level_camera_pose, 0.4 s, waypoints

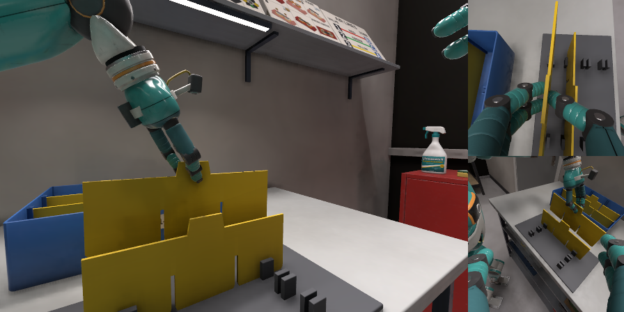R 193 -83 127, -82 52 25, 16 -20 97, 126, tips 0 -75 146, 12 74 147, -12 74 147. L -65 49 332, 39 86 33, 53 8 -85, 0, tips 0 8 145, 12 -6 147, -12 -6 146. Base. Camera 236, 0 7 100, 100 0 0
R548479282418552525516480597126t500500500i500500500m500500500 L484512333539586533553508415000t500500500i500500500m500500500 B500500500

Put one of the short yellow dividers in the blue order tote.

L481497338534586538565508424000t500472482i500526486m500522488
